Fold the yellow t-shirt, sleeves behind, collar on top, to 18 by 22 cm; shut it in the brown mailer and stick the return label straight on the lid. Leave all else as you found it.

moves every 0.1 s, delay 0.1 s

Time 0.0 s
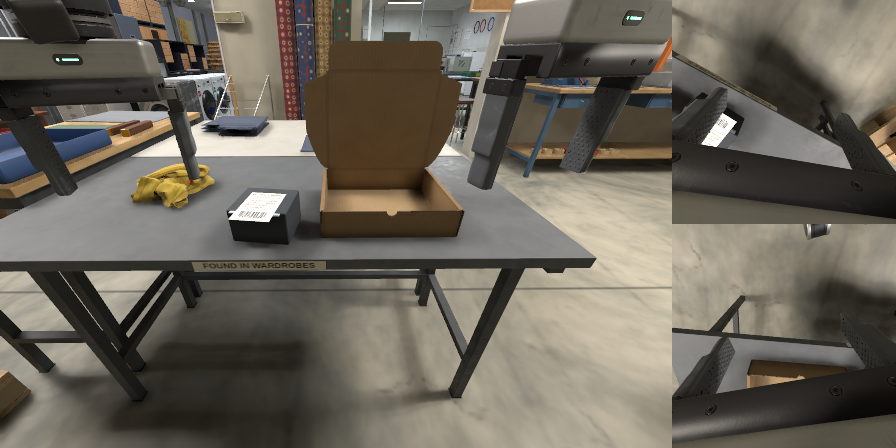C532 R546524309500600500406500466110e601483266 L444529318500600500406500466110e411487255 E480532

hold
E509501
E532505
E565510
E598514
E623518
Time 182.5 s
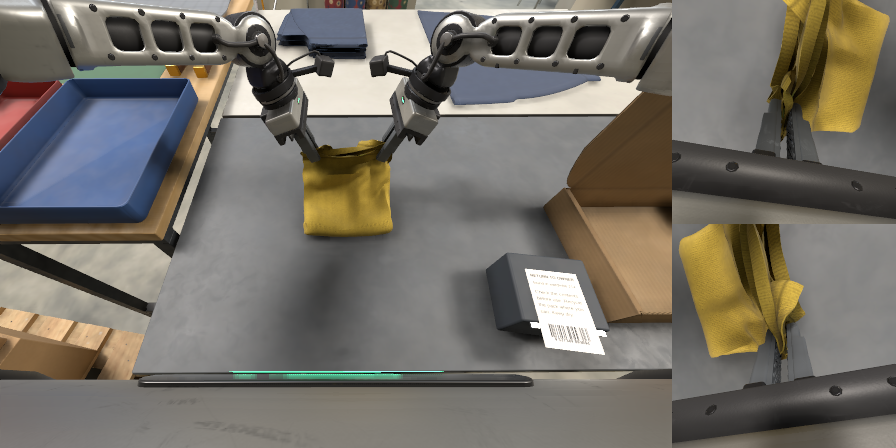C558 R522593348462593495499505600008e590525301 L490593348537593495501494400008e418523305 E500558

R500479484502500500500e512484492 L500479485503500500500
R500479484503500500500e512483491 L500478485502500500500
R500479485503500500500 L500479485502500500500
R500480486502500500500 L500481485502500500500
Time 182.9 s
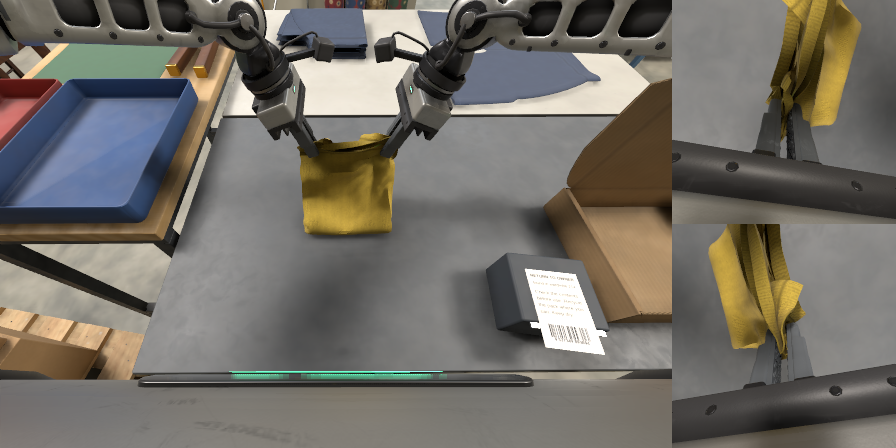C558 R522584342462593499500501600008e596518298 L490584342537593499501498400008e413516302 E500558

R500487491 L500488491
L500495497
L500500500
hold
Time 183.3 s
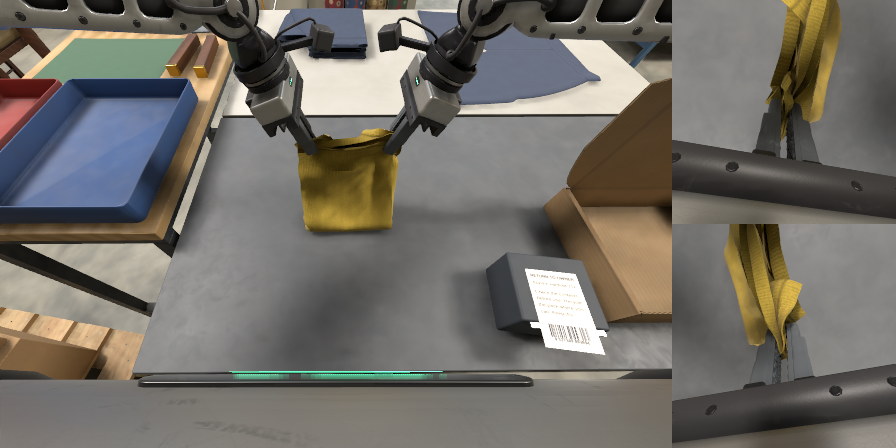C558 R522580339462593500500500600008e598515295 L490580338537593500501500400008e410512300 E500558

hold
hold
hold
R499491492 L499491493
R498482485 L497482485
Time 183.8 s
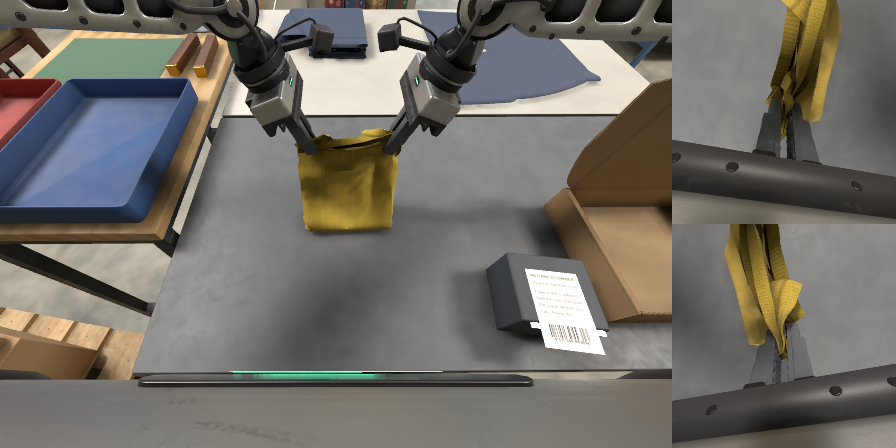C558 R522580338462593500500500600008e598515295 L490580338537593500501500400008e410512300 E500558

R497478482 L497478482
R497479483 L497479482
R497479483 L497479483
R497478482 L497478483e492485490
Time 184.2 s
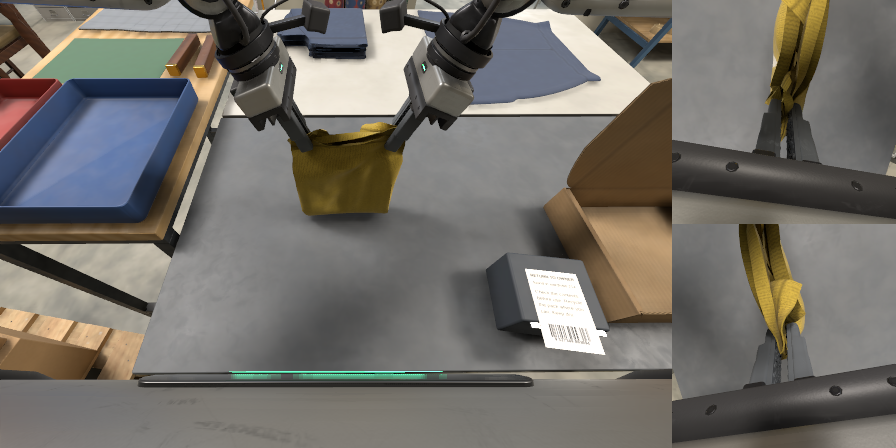C558 R520571331462593500500500600008e601511292 L488571331537593500501500400008e406507297 E500558

R497477482 L497478482
R497477483 L497477483
R497478483 L497477483
R497477483e502487493 L496477483
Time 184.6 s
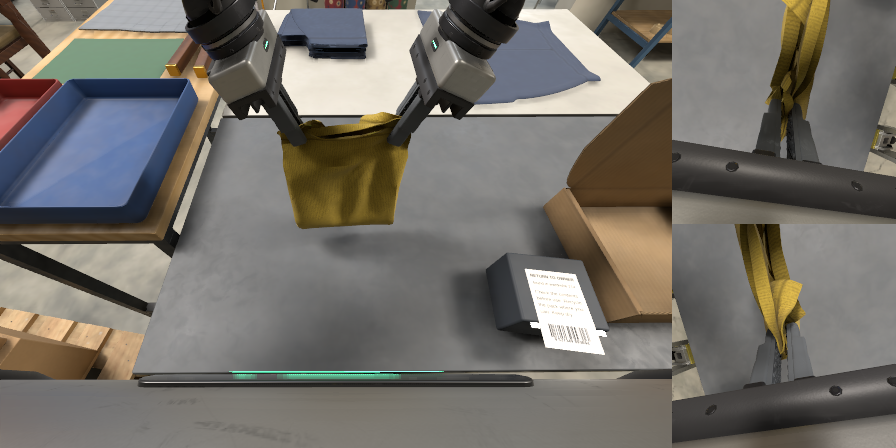C558 R519561323462593500500500600008e603507289 L487561323537593500501500400008e403502292 E500558

R497477483e502485492 L497477482
R497477483 L497477482
R497480485 L497480485
R497483487 L497483488
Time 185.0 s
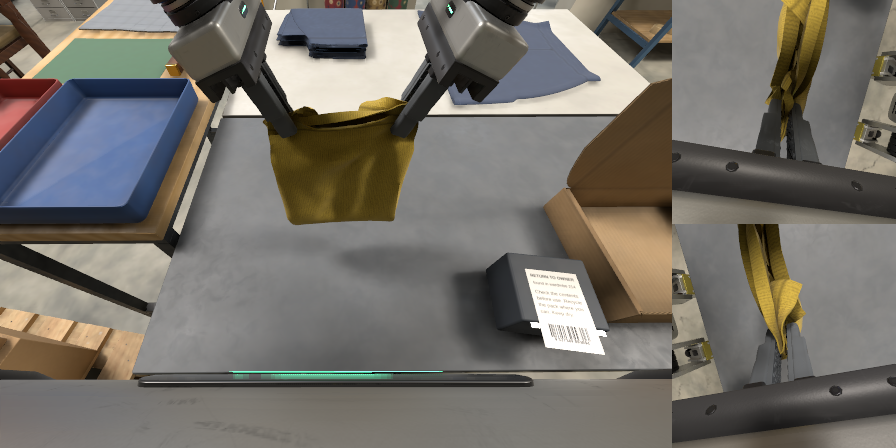C558 R518551316462593500500500600008e604501286 L486551316537593500501500400008e399498288 E500558

R497485488 L497485489
R497485489 L497485488
R497485488 L497484488
R497486489 L497485489
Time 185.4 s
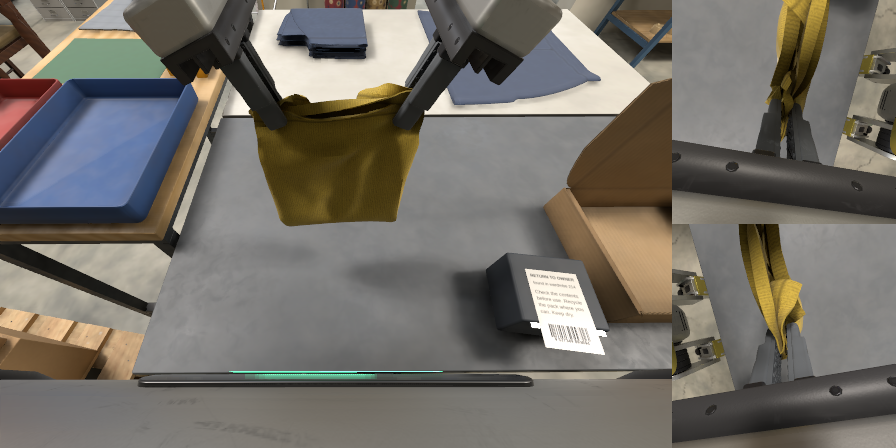C558 R517544311462593500500500600008e604498284 L484544311537593500501500400008e397495284 E500558

R498491493 L498492493
L500497498
hold
hold
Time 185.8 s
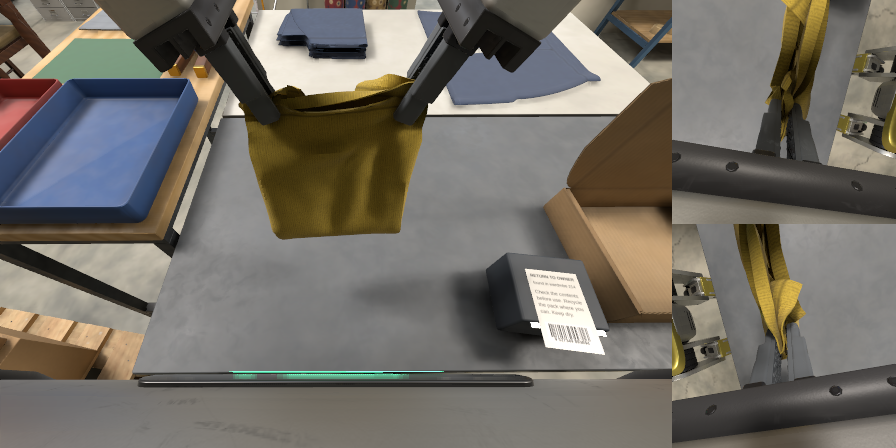C558 R516541308462593500500500600008e604496284 L484541308537593500501500400008e396494282 E500558

hold
E498499
E484498
E458495
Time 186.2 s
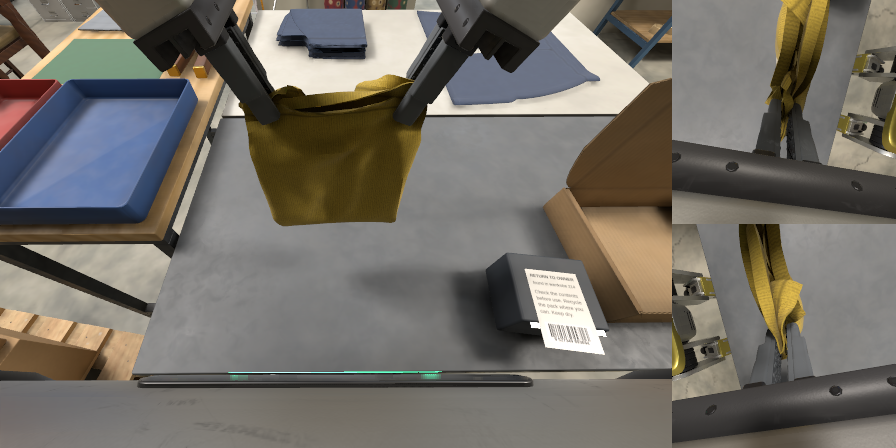C558 R515541309462593500499500600008e604496284 L484541308537593500501500400008e396494282 E500558

E425492
E394489
E369487
E352485
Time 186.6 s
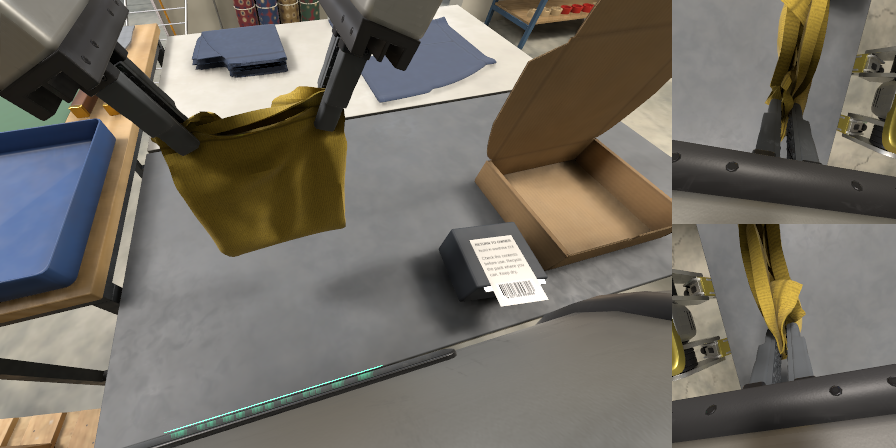C556 R490542309465593488467500595008e582497314 L460542299535593512533500406008e386495246 E481556

E345484
E348484
E361486
E384488
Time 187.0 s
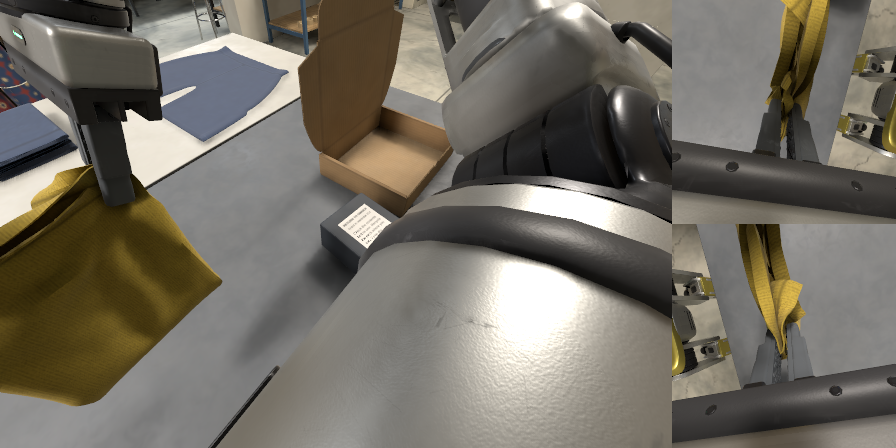C552 R446543287479593469417500555008e515498346 L428543260521593531584500445008e401496173 E444552

E415491
E450495
hold
hold
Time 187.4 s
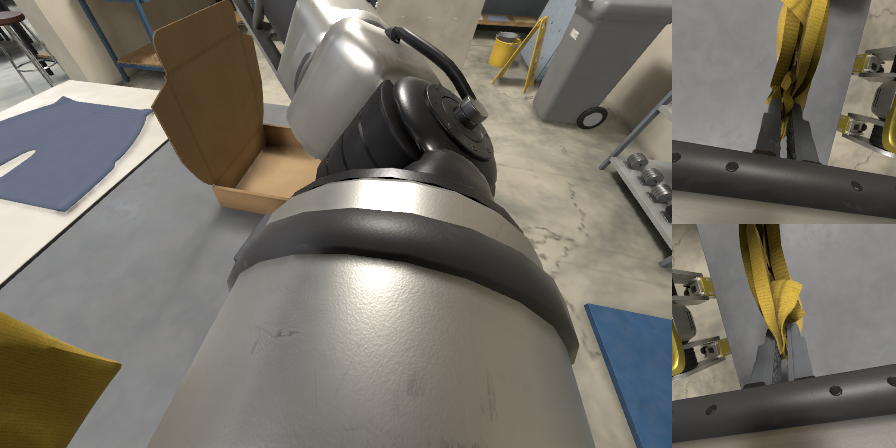C550 R430544263492593463403500522008e474499344 L422544232508593536598500478008e428496141 E423550

hold
hold
hold
hold
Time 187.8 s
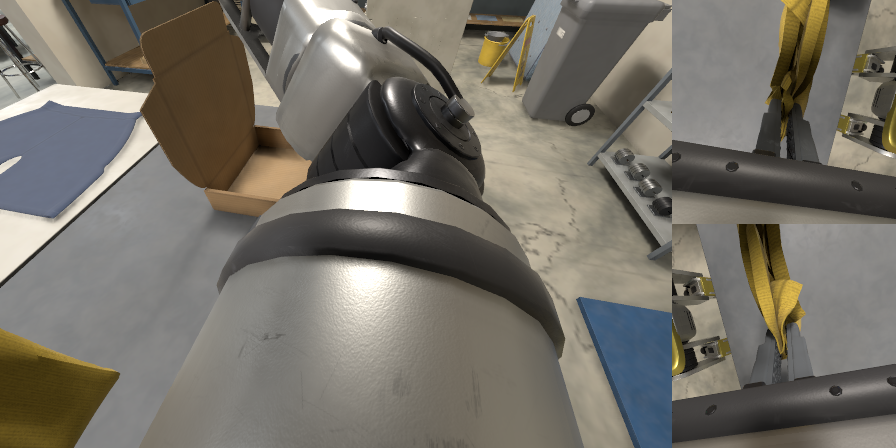C550 R429544262492593463402500521008e472499343 L422544231508593536598500480008e429496140 E422550

hold
hold
hold
hold
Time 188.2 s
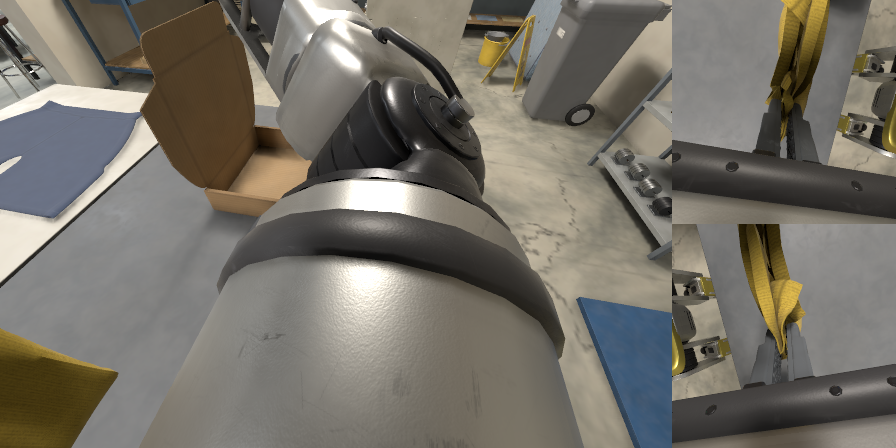C550 R429544262492593463402500521008e472499343 L422544231508593536598500480008e429496140 E422550

E504500
E521499
E548498
E581498
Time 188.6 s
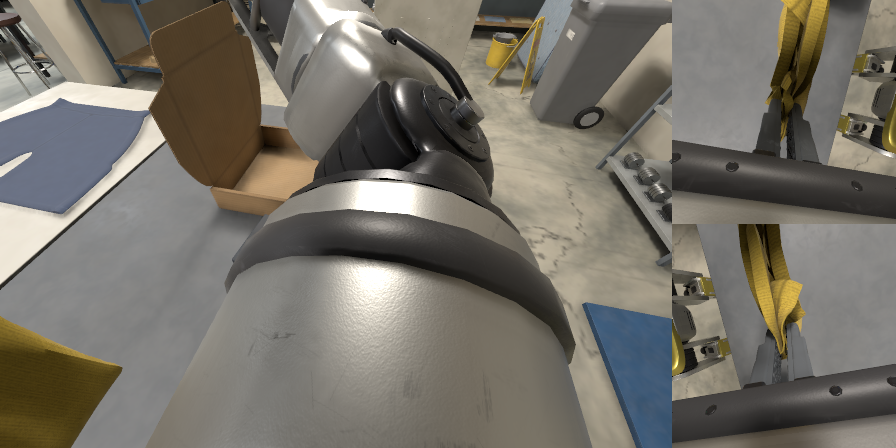C550 R431544265491593464403500525008e477499344 L423544234509593536597500476008e425496143 E425550

E611497
E635497
E650496
E655496
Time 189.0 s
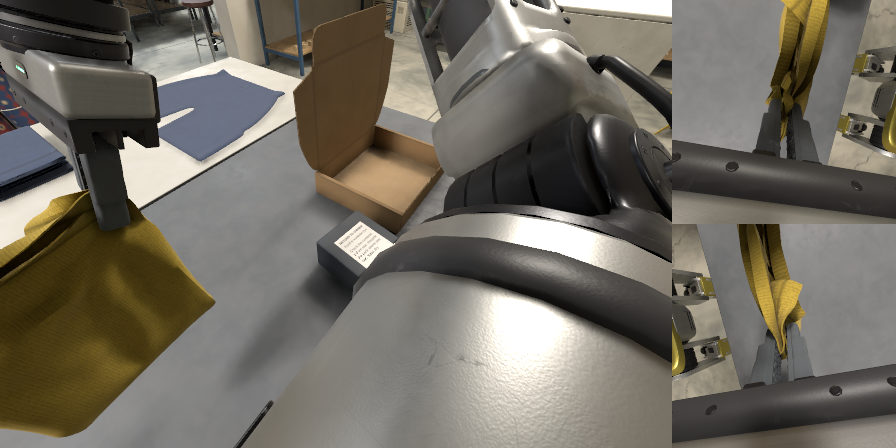C549 R454544293475593472425500566008e531499342 L433544269525593528575500434008e394497186 E452549

E650496
E635496
E611497
E579498
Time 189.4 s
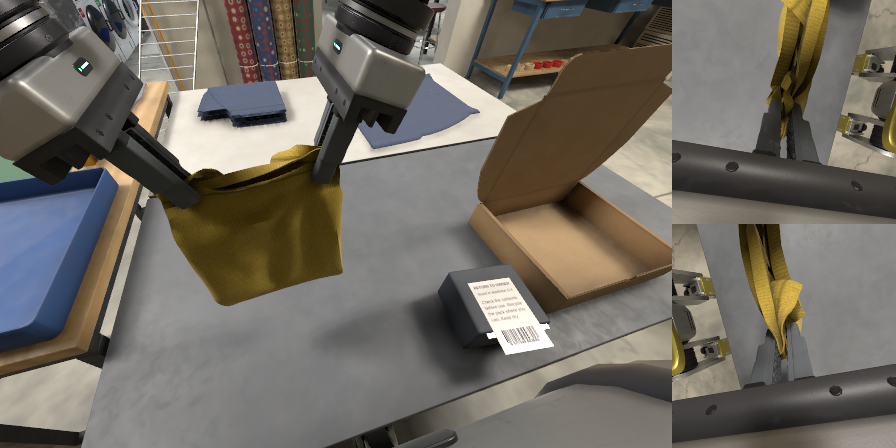C548 R500544308463593492479500598008e591499302 L468544301536593508522500402008e388497257 E488548

hold
hold
hold
hold
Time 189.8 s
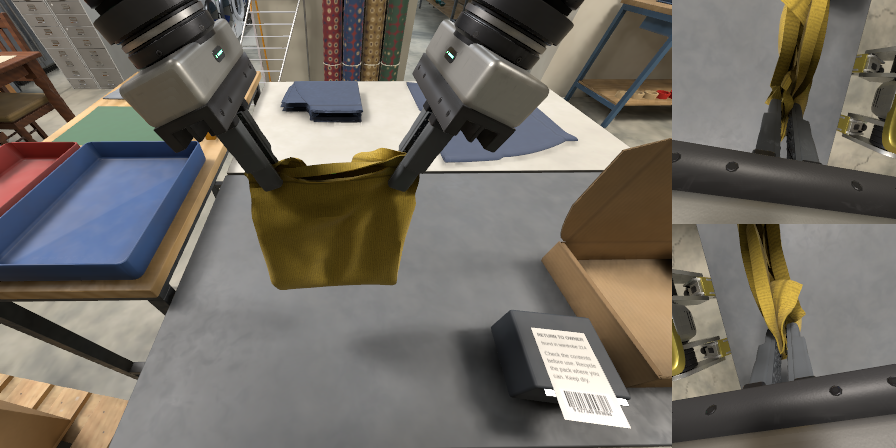C548 R516545306462593500499500600008e604499281 L484544306537593500501500400008e396497280 E500548

hold
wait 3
B499500499
B498500494
B497500488
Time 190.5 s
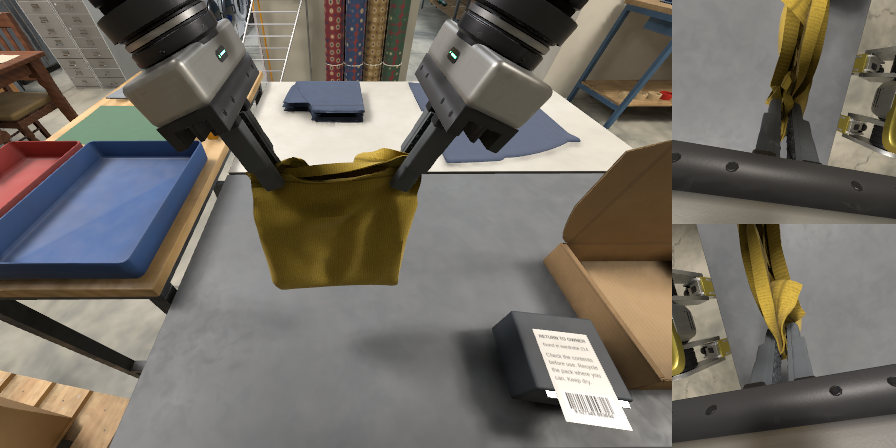C548 R516545306462593500500500600008e604499281 L484544306537593500501500400008e396497280 E500548

B496500481
B495500474
B494500468
B492500462
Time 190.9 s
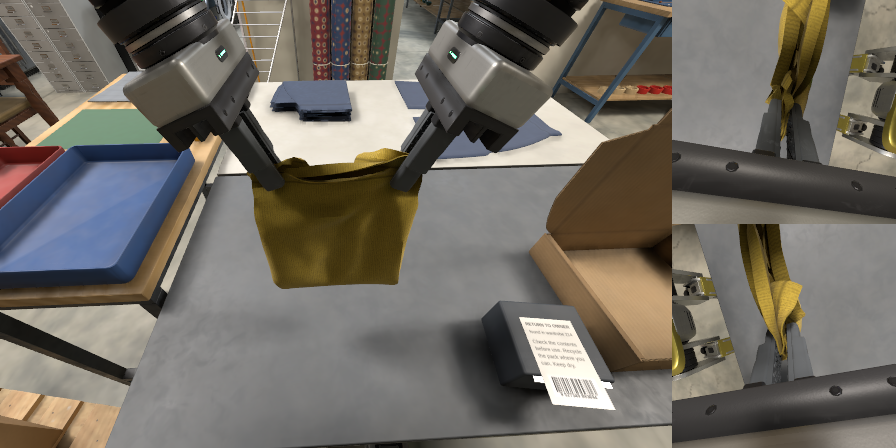C548 R516545306462593500500500600008e604499281 L484544306537593500501500400008e396497280 E500548

L500500500501501500500 B490501456
B489501450
B489501445
R501500500 L501500500 B488500440
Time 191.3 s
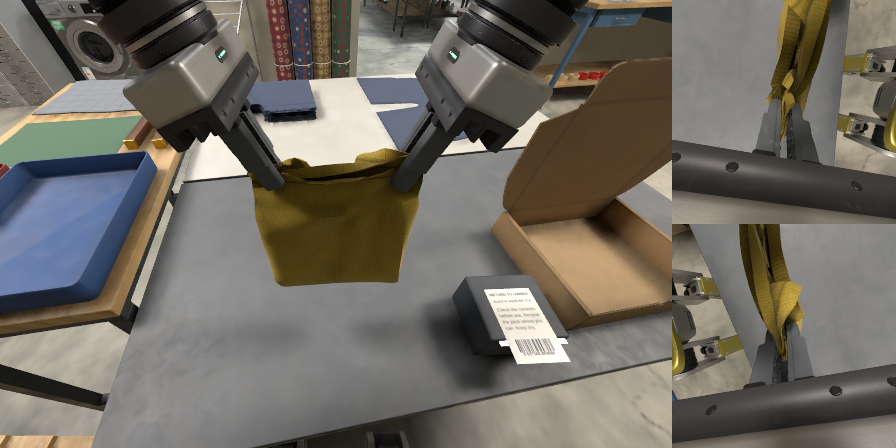C548 R516545306462593500500500600008e604500281 L484544306537593501500501400008e396497280 E500548

B487500436
B485501432
B485501428
B484501424
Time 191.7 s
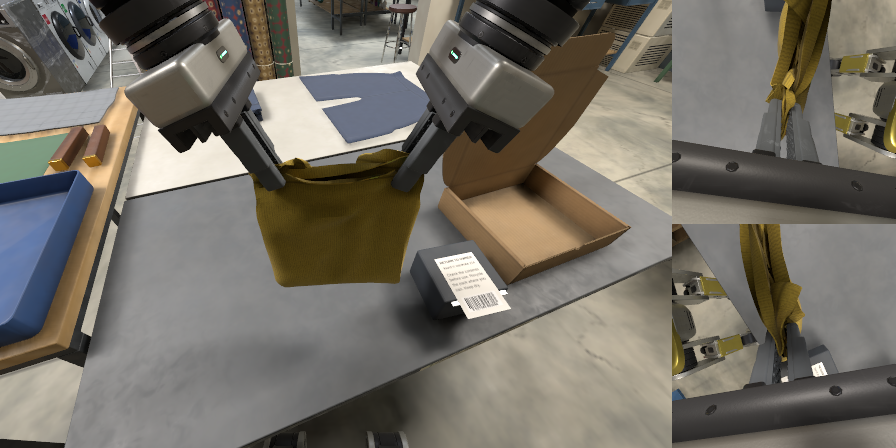C548 R516545306462593500500500600008e604500281 L484544306537593501500500400008e396497280 E500548

B484501421
B483502418
B482502417
R500499500 B482501416
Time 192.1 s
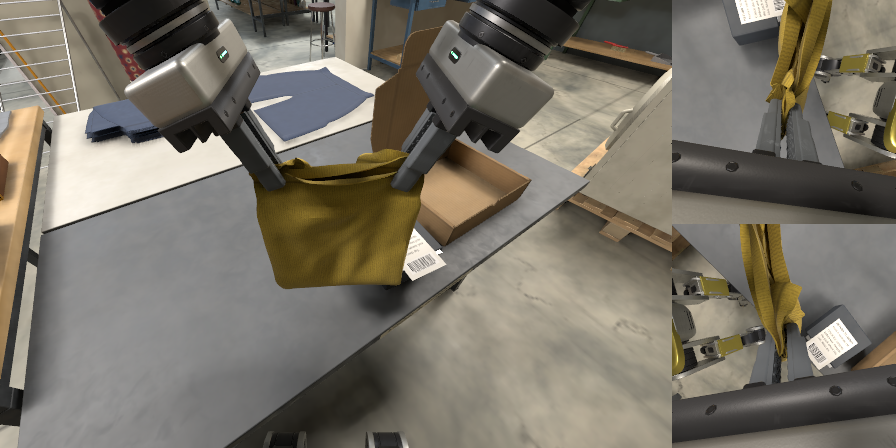C548 R516545306462593500500500600008e604500281 L484544306537593501500500400008e396497280 E500548

B482501415
R501500500500501500500 B482501414
B482502414
B483502415
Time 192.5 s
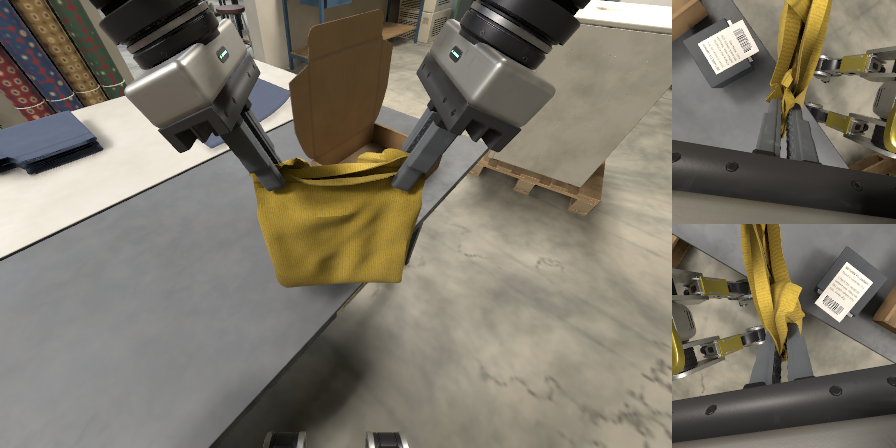C548 R516545306462593500500500600008e604500281 L484545306537593501500500400008e396497280 E500548

B483502416
B483501418
B483501420
B484501422
